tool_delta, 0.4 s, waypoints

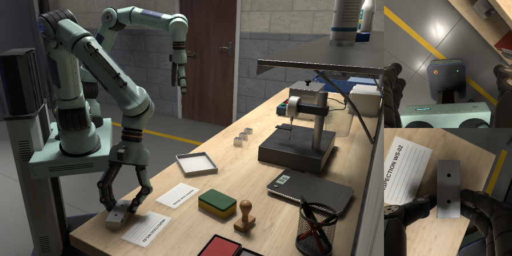R -195 498 745, -14 92 -37, -98 -6 20, 37, tips 0 -30 176, 15 30 178, -15 31 178. L -62 336 1497, 0 100 0, 23 0 -97, 152, tips 0 92 177, 15 -91 178, -15 -91 178. Camera 524, 0 35 94, 100 1 0

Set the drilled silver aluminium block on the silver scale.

R500500498501500500482t500524491i500481494m500480494 L500500496
